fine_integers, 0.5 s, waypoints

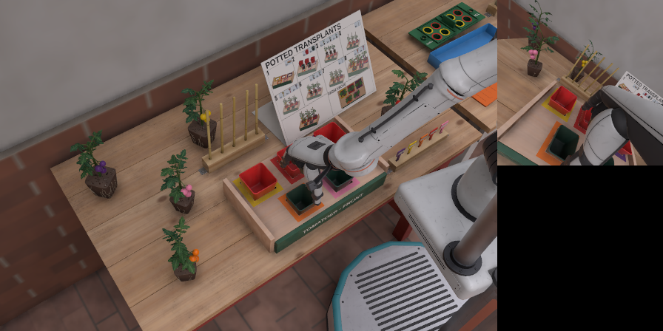R 323 399 934, 0 2 -100, 97 24 1, 88, tips 21 -7 177, 21 143 178, 9 62 106, -14 57 94, -31 55 84. Base. Camera -356 825 2119, 54 -21 -82, -37 -93 0
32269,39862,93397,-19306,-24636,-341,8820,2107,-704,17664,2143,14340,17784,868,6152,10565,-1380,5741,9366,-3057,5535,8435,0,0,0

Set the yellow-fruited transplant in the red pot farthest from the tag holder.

39341,41651,103001,-18042,-25725,-528,5358,2111,1812,17670,2149,12067,17805,881,6137,10563,-1383,5748,9340,-2992,5564,8385,-3,1,0
